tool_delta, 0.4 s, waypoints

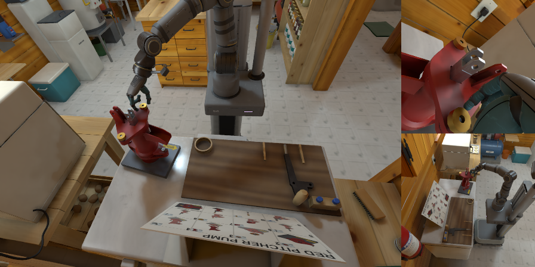R -261 469 532, 0 100 0, -75 0 -66, 24, tips 12 14 104, 13 65 106, 5 37 62. Base. Camera 722, -7 78 63, 100 9 0

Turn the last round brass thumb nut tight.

R500495500499501501499t500500500i500501500m500500500 B500500500
